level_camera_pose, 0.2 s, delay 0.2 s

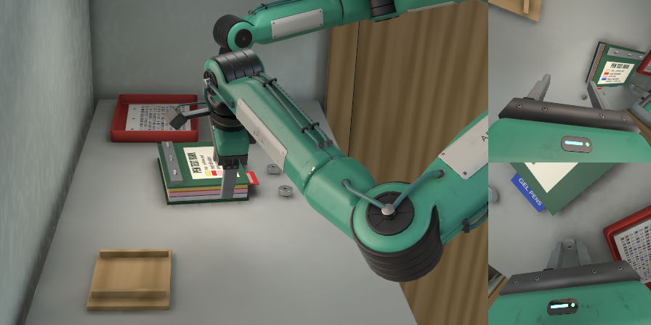R -12 623 1670, -1 100 0, -96 -1 27, 26. L -20 547 1247, -7 93 37, -18 -38 91, 75. Base. Camera 668, 1 39 92, 100 -3 0
R497656668499600500404499527026 L495637562493593537482462591075 B500500500

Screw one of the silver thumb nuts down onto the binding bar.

R489644659499600500412499452020
